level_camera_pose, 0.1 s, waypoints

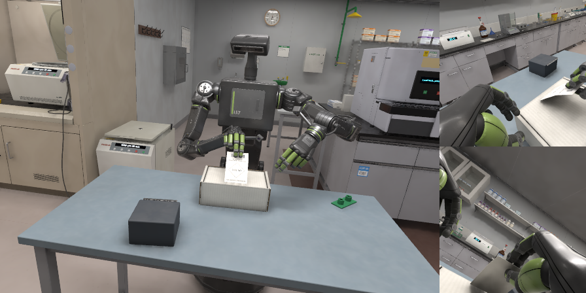R 88 332 907, -4 52 -85, -7 -85 -52, 0, tips 15 42 123, 24 54 125, 6 55 124, -10 42 58, -22 41 52. L 234 341 868, -50 86 10, 41 13 91, 24, tips 15 -27 124, 24 -66 125, 6 -67 125, -10 -41 65, -22 -39 59. Base. Camera 1342, 2 31 95, 100 -7 0
R522583477496552415493415448000t500500500i500500500m500500500r500500500l500500500 L558585467450586510541513591024t500500500i500500500m500500500r500500500l500500500 B500500500

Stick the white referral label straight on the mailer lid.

R522587479493552415495415448000t499503499i499498499m500498499r500499500 L555585467451587510540512591024t500501500m500502500l500500499
